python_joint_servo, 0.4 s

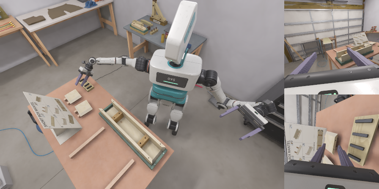R joints 131 140 -101 81 -94 58 52, 201 -813 103, 70 -36 -62, -55 28 -79, 51. L joints -7 36 64 119 -60 90 -35, 352 373 340, 67 -73 -7, -74 -68 1, 128. Torso joints 361. Base. Camera 761 19 1015, -55 -21 -81, -32 95 -2
right.servo_j([2.294, 2.441, -1.754, 1.409, -1.638, 1.012, 0.900])
right.gripper.move(0.051)
left.servo_j([-0.115, 0.637, 1.120, 2.072, -1.048, 1.564, -0.614])
left.gripper.move(0.128)
torso.move(0.361)
base.move(0.000, 0.000, 0.000)

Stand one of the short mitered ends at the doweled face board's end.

right.servo_j([2.294, 2.441, -1.753, 1.407, -1.637, 1.013, 0.897])
left.servo_j([-0.115, 0.636, 1.125, 2.072, -1.044, 1.566, -0.614])
base.move(0.038, 0.000, -0.004)
